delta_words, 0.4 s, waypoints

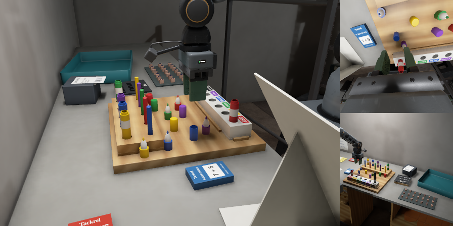R 54 233 622, 0 100 0, -23 0 97, 36. Base. Camera 386, -1 42 91, 100 2 0

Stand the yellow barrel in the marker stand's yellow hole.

R left 165 down 5 near 36 tipaway 0 B500500500
